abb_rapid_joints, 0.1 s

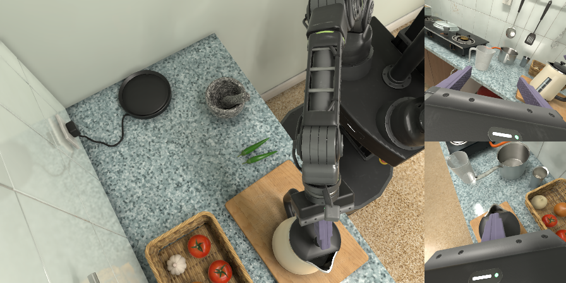R joints -36 50 16 54 -9 61 150, 527 287 281, 13 56 -82, 97 -24 0, 0. L joints 70 -37 -47 147 62 68 50, 156 499 238, 88 37 -29, 41 -91 7, 110. Torso joints 532. Camera 745 252 1096, -15 -33 -93, -86 50 -4
T_ROB_R: MoveAbsJ [-35.6,50.5,16.1,54.4,-9.0,60.9,149.9], vmax, fine, tool0;
T_ROB_R: g_MoveTo 0.0;
T_ROB_L: MoveAbsJ [70.0,-37.0,-46.9,146.7,62.0,67.9,50.4], vmax, fine, tool0;
T_ROB_L: g_MoveTo 110.0;
Set_torso [531.9];

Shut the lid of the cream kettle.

T_ROB_R: MoveAbsJ [-34.9,50.3,15.9,57.7,-8.8,57.5,149.5], vmax, fine, tool0;
T_ROB_R: g_MoveTo 1.0;
T_ROB_L: MoveAbsJ [69.9,-37.0,-46.9,146.7,62.0,68.0,50.4], vmax, fine, tool0;
